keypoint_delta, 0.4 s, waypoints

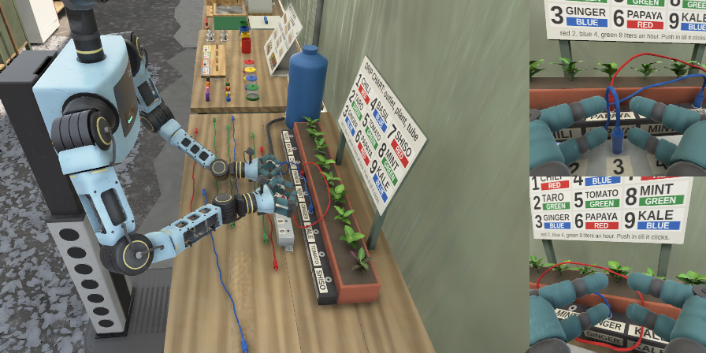R 121 768 864, 94 0 33, 33 0 -94, 17, tips 19 -16 109, 19 17 109, -19 16 109, -19 -17 109. L 93 846 1071, 100 -5 -1, -1 -1 -100, 20, tips 19 18 109, 19 -18 109, -19 -18 109, -19 18 109. Base. Camera 926, 2 63 77, 100 -3 0

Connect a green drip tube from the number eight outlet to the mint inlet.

R500500500499500504502500496t500500500i500500500m500500500r500500500 L484488501499500504499500495t500499500i500501500m500500500r500500500 B500500500
